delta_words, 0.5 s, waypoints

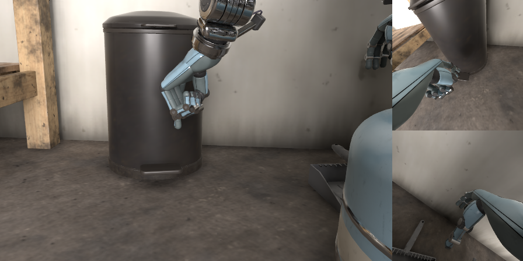R 446 61 873, 0 100 0, 6 0 100, 108, tips 16 23 126, 25 155 127, 7 155 127, -11 156 122, -28 156 103. L 8 164 695, 37 93 -1, 71 -29 -64, 0, tips 34 -119 86, 32 -167 127, 6 -62 69, -10 -58 62, -22 -58 57. Camera 336, 1 25 97, 100 -2 0

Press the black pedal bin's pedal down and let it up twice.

R right 0 L left 16 down 44 away 36 tipnear 5 ccw 23 tipright 8t500500501i500500500m500500500r500500500l501500500
